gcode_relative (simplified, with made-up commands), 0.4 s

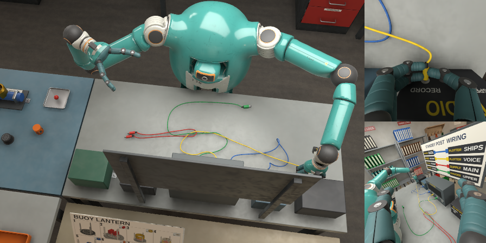R 333 -296 443, 46 88 -14, 85 -48 -22, 126, tips 0 -75 146, 12 74 147, -12 74 147. L 501 468 40, 6 -1 -100, 4 100 0, 3, tips 0 12 130, 12 -7 131, -12 -9 132. Base. Camera 1007 9 1469, -44 -6 -90, -13 99 -1

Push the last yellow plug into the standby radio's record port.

T2 G91 G1 X3.7 Y0.1 Z0.5 A0.0 B0.0 C0.0 S0.0
